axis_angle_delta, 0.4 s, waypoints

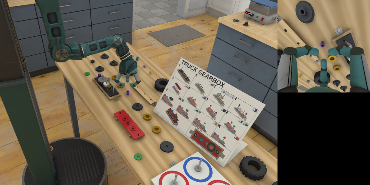R 397 -39 66, -1 1 -100, -63 78 1, 29, tips 0 -23 136, 20 11 136, -20 11 136. Base. Camera 35 -993 836, 32 71 -63, 93 -37 5

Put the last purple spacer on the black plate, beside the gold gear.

position: 0.2 -0.5 -5.0; rotation: -0.73 -0.30 -0.61 0.8; gripper: 3.0; thumb: 0.0 -0.1 0.0; index: 0.1 0.0 0.0; middle: 0.0 0.0 0.0
base: 0.0 0.0 0.0
